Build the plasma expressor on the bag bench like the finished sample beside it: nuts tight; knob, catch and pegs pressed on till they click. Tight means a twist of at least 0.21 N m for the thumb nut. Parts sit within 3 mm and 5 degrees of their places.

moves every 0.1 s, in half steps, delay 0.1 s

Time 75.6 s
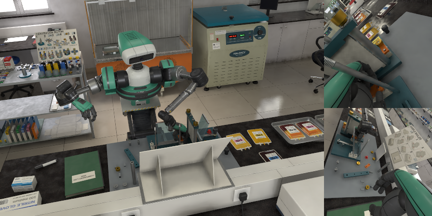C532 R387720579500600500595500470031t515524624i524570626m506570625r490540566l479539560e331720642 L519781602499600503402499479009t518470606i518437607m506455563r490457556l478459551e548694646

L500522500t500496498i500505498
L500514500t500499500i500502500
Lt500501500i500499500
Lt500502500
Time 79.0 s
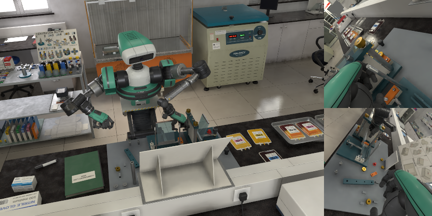C532 R409737574500600499600500497030t516516608i516578610m506543574r490540566l479539560e344731629 L517761604500600503401499512015t517474606i517431608m506456574r490460566l478461560e553683655

R593570481496452500500t500504500i500496500 L515430506500572500500e549486584
R592570480495450497500t500502500i500499500 L521442507500572500500
R592572480495450497500t501505499i501495499m500500498r500500498l500500498 L527450509498574499500
R592572480496452498500t500502500i500498500m499500500r500500501l501500500 L532458512498574499500
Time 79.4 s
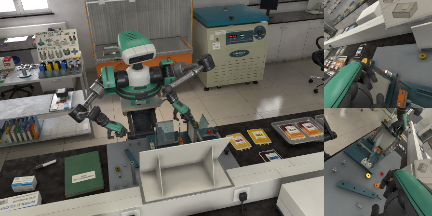C532 R428751569501600496595500530022t516521607i517573608m506543574r490540566l479539560e359738620 L519747606500600502418499558015t517474606i517431608m506456574r490460566l478461560e563680671

R592572480496452498500t500501499i500497499m500500499r499500500 L538462513500574500500
R589572481495452497500t500498501i500500501m500500501r500500501l500500501 L541466512500572500500
R589574481495454497500t501500500 L543468513500574500500
R584576481495458497500 L545468514500574500500
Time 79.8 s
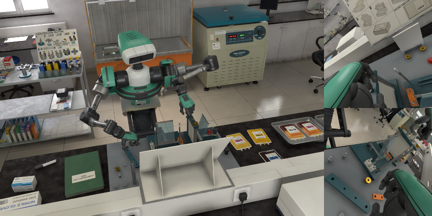C532 R446766565504600495580500560019t516523606i517570607m506543573r490540566l479539560e378740613 L525739608500600501457499590015t517474606i517431608m506456574r490460566l478461560e573691692

R581578483497462496500t500501500 L545468514500574500500
R568578486497468496500 L546468515500574500500
R551574488496474498500 L549468514500574500500
R531562492496482498500 L553466516500574500500
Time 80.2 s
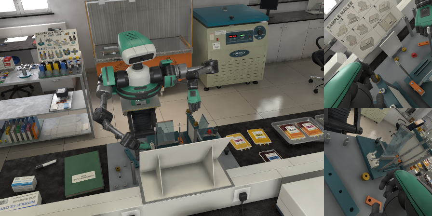C532 R462781562507600495561500579019t517523606i517571608m506543574r490540566l478539560e400737610 L534733610500600501507499600015t517474606i517431608m506456574r490460566l478461560e576703706

R514550494 L554464517500572500500
R504532497 L553464516499566502500
R500516500500500500500 L549466514500558500500
R500504500 L543470513500548500500
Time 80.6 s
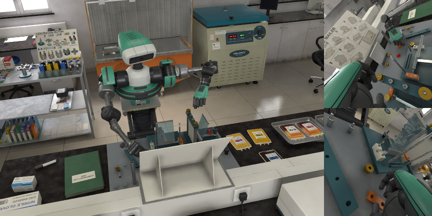C532 R466792560508599494554500584019t517523606i517571608m506543574r490540566l478539560e411735610 L544726613499600500553500585015t517474606i517431608m506456574r490460566l478461560e576706709

L536474512500536500500
L527482509500522500500
L513492505501510498500
hold
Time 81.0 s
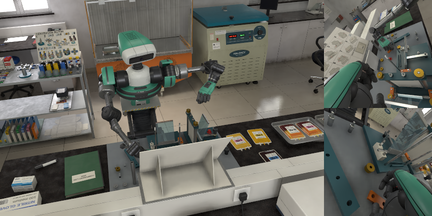C532 R467792560508599494554500584019t517523606i517571608m506543574r490540566l478539560e411734610 L552721616499600499573501568015t517474606i517431608m506456574r490460566l478461560e576703706

hold
hold
hold
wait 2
L497500501
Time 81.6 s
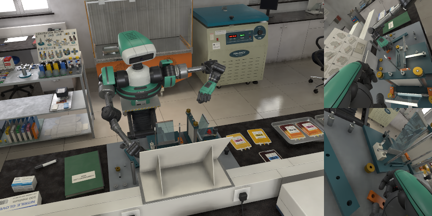C532 R466792560508599494554500584019t517523606i517571608m506543574r490540566l478539560e411734610 L552721616499600500574500568015t517474606i517431608m506456574r490460566l478461560e576703706

hold
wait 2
R500498500
Re494490495
Re491482491
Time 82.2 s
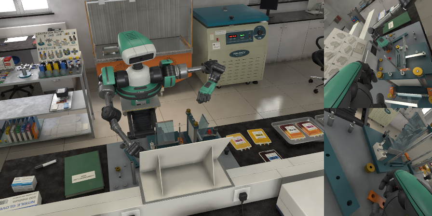C532 R466792560508599494554500584019t517523606i517571608m506543574r490540566l478539560e411734610 L552721616499600500574500568015t517474606i517431608m506456574r490460566l478461560e576703706

Re489480490 L500500500
Re493480492
R500498500
Re497478494
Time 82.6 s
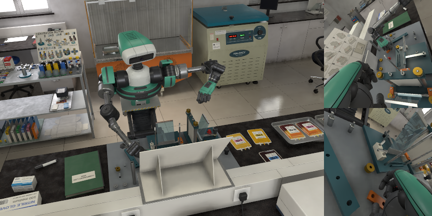C532 R466792560508600494554500584019t517523606i517571608m506543574r490540566l478539560e410731609 L552721616499600500574500568015t517474606i517431608m506456574r490460566l478461560e576703706

hold
R499498497498500499500e497474494
Re498476495
Re501474494
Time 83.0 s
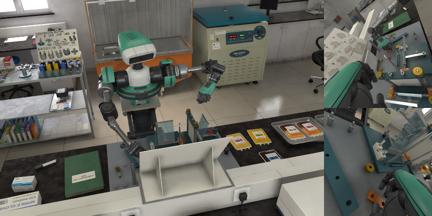C532 R467792560508599494554500584019t517523606i517571608m506543574r490540566l478539560e409727608 L552721616499600500574500568015t517474606i517431608m506456574r490460566l478461560e576703706

Re505480496
hold
hold
hold
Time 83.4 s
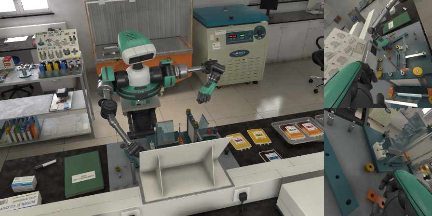C532 R466792560508599494554500584019t517523606i517571608m506543574r490540566l478539560e410723607 L552721616499600500574500568015t517474606i517431608m506456574r490460566l478461560e576703706

hold
R499512502
R499524502
R501528503
R502522501t500503500i500497500
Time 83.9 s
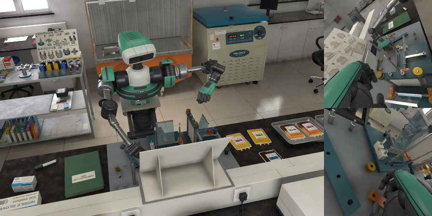C532 R466795560509599494554500584019t517523606i517571608m506543574r490540566l478539560e410724607 L552721616499600500574500568015t517474606i517431608m506456574r490460566l478461560e576703706

R500514500499500502500t501505500i501495500
Ri501495500
Ri500495501
Rt500502500i500495500
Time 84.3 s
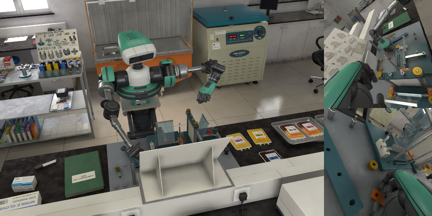C532 R467797561508599494554501584014t517527606i517568607m506543574r490540566l478539560e413726608 L552721616499600500574500568015t517474606i517431608m506456574r490460566l478461560e576703706

Ri500495500
R496504498500500500500t500502500
R496504498t500503500i500496501
Rt500499499i500500501
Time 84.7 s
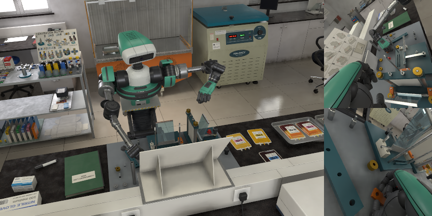C532 R467797561508599494554500584010t517529606i518565607m506543574r490540566l478539560e413726608 L552721616499600500574500568015t517474606i517431608m506456574r490460566l478461560e576703706

Rt500501499i500498499m500500499l500500499
Rt500503498i501495498m500500497r500500497l501500497
Rt500505498i501494498
R496500498m500500497
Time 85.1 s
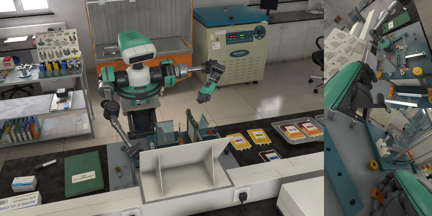C532 R467797561508599494554500584009t517530606i518564607m506543573r490540565l479539559e413726608 L552721616499600500574500568015t517474606i517431608m506456574r490460566l478461560e576703706

R498486499499504502500t501505499i501494499m500500497r500500497l501500497
R497470501499512502500m500500497
R498452508500528500500t501506498i501494498m500500497r500500497
R498444517500542500500m500500497r499500497l500500498e388448482
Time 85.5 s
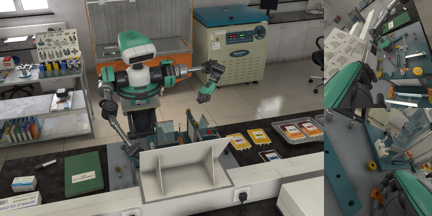C532 R467795560507600494557501582008t518530606i518563607m506544569r491540561l479539555e409724607 L552721616499600500574500568015t517474606i517431608m506456574r490460566l478461560e576703706

R498446526500556500500e383444491
R500452531500566500500t500507497m500500497r500501498l500501498e388444503
R500460531499572497500e401448509
R501464532499574497500e417438516
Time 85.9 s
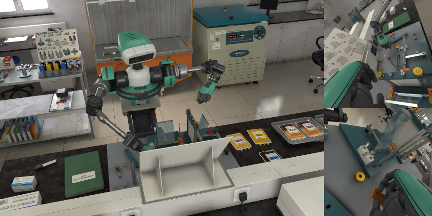C532 R466785565504600491582502557008t518530606i518563608m506544566r490540558l479540553e387714605 L552721616499600500574500568015t517474606i517431608m506456574r490460566l478461560e576703706

R502470530501576498500i501493497m500501498r499501499l500501499e442430517
R503472529501574498500e468414517
R504476527501572498500e500394518
R502478526501568498500r500501499l500501499
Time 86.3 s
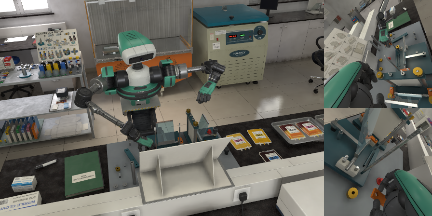C532 R466779570500599490600501509009t517530606i518563608m506544563r490541557l479541552e374700608 L552721616499600500574500568015t517474606i517431608m506456574r490460566l478461560e576703706

R502482522501558498500
R501488516500544500500e574396532
R499490511502536501500e557426530
R497492510502534501500e531462518
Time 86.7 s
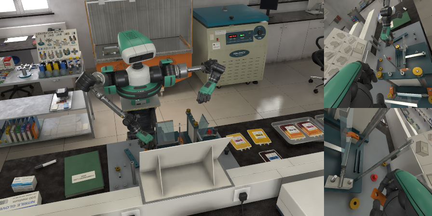C532 R466775575497599490595500470009t517530606i518563608m506545563r490542556l478542551e384676613 L552721616500600500574500568015t517474606i517431608m506456574r490460566l478461560e576703706

R499488511502538501500e499490506
R501488516500552500500e467526490
R501484519498568499500e455552479
R501480516498576499500e467556476
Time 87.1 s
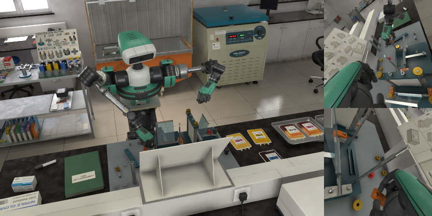C532 R466774578493600493584502446009t517530606i518563608m506545563r490542556l478542551e385673615 L552721616499600500574500568015t517474606i517431608m506456574r490460566l478461560e576703706

R498480517498576499500e500536482
R497482519500576500500e532510490
R499484520500576500500e552492495
R499486520501576503500
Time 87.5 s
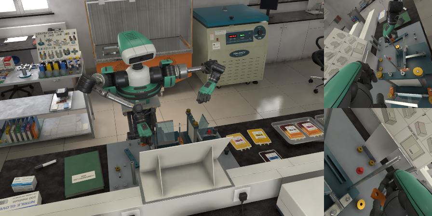C532 R465770581491600496546500411009t517530606i518563608m506545563r490542556l478542551e383681611 L552721616500600500574500568015t517474606i517431608m506456574r490460566l478461560e576703706

R500488518501574503500
R501492519501574503500
R501492519500576500500
R504494518500576500500e558528492
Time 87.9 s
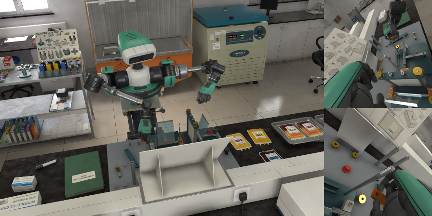C532 R465767585490599501497500400009t517530606i518563608m506545563r490542556l478542551e395680611 L552721616500600500574500568015t517474606i517431608m506456574r490460566l478461560e576703706

R506496519502574501500
R507500517502574501500
R510502516499574502500 L500498500
R513508518499574502500
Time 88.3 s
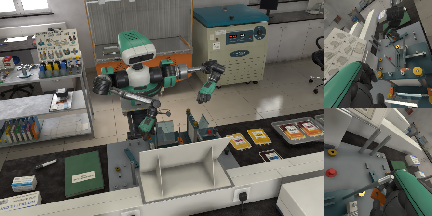C532 R466766588492599506447500415009t517530606i518563608m506545563r490542556l478542551e405685609 L552721616500600500574500568015t517474606i517431608m506456574r490460566l478461560e576703706

R515514519502574501500
R517520515500570500500e547534504
R517528511500562500500e543538504
R514536507500550500500e531548500
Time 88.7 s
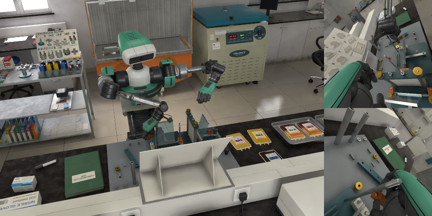C532 R469769592495599509413500451009t517530606i518563608m506545563r490542556l478542551e416692610 L552721616500600500574500568015t517474606i517431608m506456574r490460566l478461560e576703706

R511542506500538500500e518562496
R506540501500522500500e507560495
R503532499500510500500e500548496
R498518499
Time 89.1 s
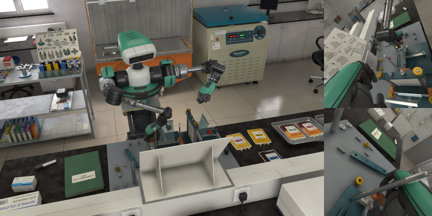C532 R472776593497599510403499477009t517530606i518563608m506545563r490542556l478542551e421703609 L552721616499600500574500568015t517474606i517431608m506456574r490460566l478461560e576703706

hold
hold
hold
R502500501497496496500
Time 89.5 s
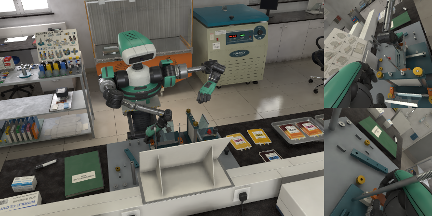C532 R472779593497599510402499479009t517530606i518563608m506545563r490542556l478542551e420706609 L552721616499600500574500568015t517474606i517431608m506456574r490460566l478461560e576703706

R502502501496494495500
R502504501497494496500
R499508502
R500508500
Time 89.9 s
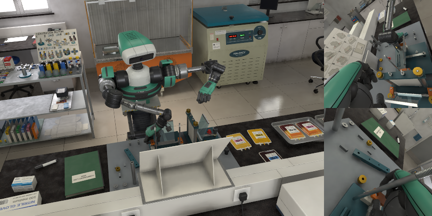C532 R472779593499600508403501475009t517530606i518563608m506545563r490542556l478542551e419706609 L552721616499600500574500568015t517474606i517431608m506456574r490460566l478461560e576703706

R500508500
R500504500
hold
hold
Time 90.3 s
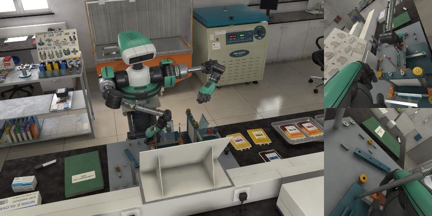C532 R472781593499600508403501475009t517530606i518563608m506545563r490542556l478542551e419706609 L552721616499600500574500568015t517474606i517431608m506456574r490460566l478461560e576703706

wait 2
R500512500
R502522501e500524500
R501528503e503534499
R500524500t501505498i501495498r500501500e500528500
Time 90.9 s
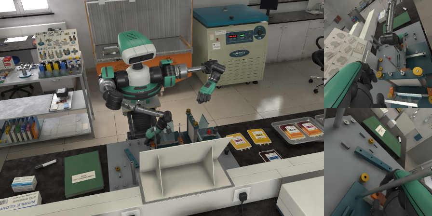C532 R472784593499600508403501475009t517530606i518563608m506545563r490542556l478542551e420708609 L552721616499600500574500568015t517474606i517431608m506456574r490460566l478461560e576703706

R500516500t500502499i500498499e500520500
Rt500499500i500501500r500499500e498514499
Rt500498500i500501500r500499500
Rt500497500i500502500
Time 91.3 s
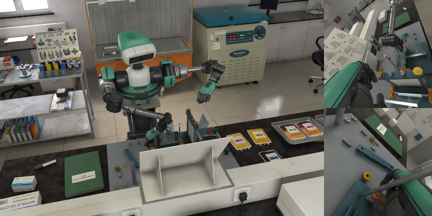C532 R472786593499600508403501475010t518530606i518564607m506545563r490542556l478542551e419713609 L552721616499600500574500568015t517474606i517431608m506456574r490460566l478461560e576703706

Rt500497500i500503500
Rt499497500i499504500
Rm500499502r500500502l500499501
Rt500499500m500499506r500500504l500498504
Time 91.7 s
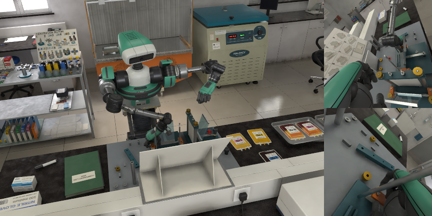C532 R472786593499600508403501475015t517526606i517568607m506545563r490542556l478542551e419713608 L552721616499600500574500568015t517474606i517431608m506456574r490460566l478461560e576703706

Rl500499503
Rm500500504r500500503l500500503
Rl501500502
Rr500499501
Rr500499501
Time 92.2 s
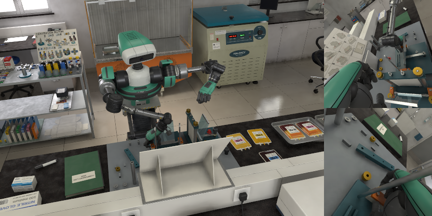C532 R472786593499600508403501475016t517526606i517569608m506544569r490541561l478540555e419713608 L552721616499600500574500568015t517474606i517431608m506456574r490460566l478461560e576703706

Lt500501501i500499502m500500501
Rm500500501r500500501l500499501 Lt500506509i500491511m499500512
Rm500500503r500500502l500500502 Lt500519517i501478517m498488534
Rm500500504l500499502 Lt499530516i504469514m499459547
Rm500500504r500500502l500500502 Lt500530508i506477506m501445538
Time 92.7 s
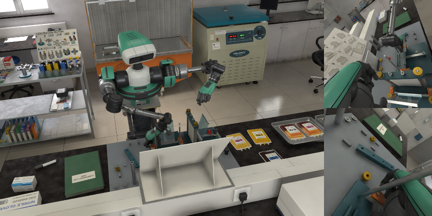C532 R472786593499600508403501475016t517525606i517569608m506543571r490541563l479540557e419713608 L552721616499600500574500568038t518486620i517415623m505452598r490460566l478461560e576703706

Rr500500502 Lt498520500i506490500m502451517
Rl500500502 Li503495498m502472502
Rr500500502 Lt498503499
hold
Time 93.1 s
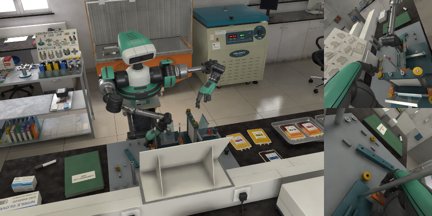C532 R472786593499600508403501475016t517525606i517569608m506543574r490540565l478539559e419713608 L552721616499600500574500568096t516512623i523397625m506396626r490460566l478461560e576703706

R500486500
R500466500e500470500
R494444499500492500500e494440499
R482432500497478501500e479418498
